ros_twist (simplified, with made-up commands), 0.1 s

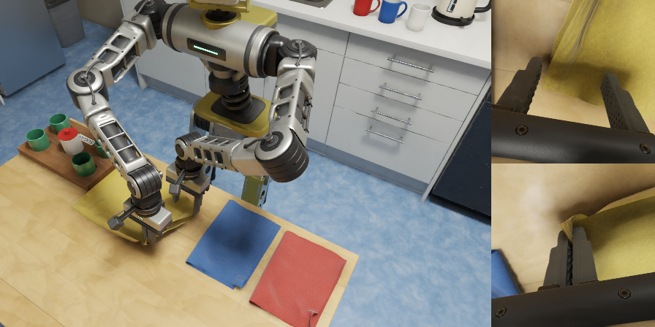R 470 47 853, 9 -6 -99, 0 -100 6, 2. L 330 55 843, 16 -7 -98, 0 -100 7, 61. Base. Camera 807 524 1691, -60 -35 -72, -51 86 1

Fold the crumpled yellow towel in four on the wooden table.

right_twist: {linear: {x: 0.000, y: 0.000, z: 0.000}, angular: {x: 0.00, y: 0.00, z: 0.00}}
right_gripper: {position: 0.000}
left_twist: {linear: {x: 0.050, y: 0.012, z: 0.013}, angular: {x: 0.02, y: -0.10, z: 0.04}}
left_gripper: {position: 0.061}
cmd_vel: {linear: {x: 0.000, y: 0.000}, angular: {z: 0.00}}
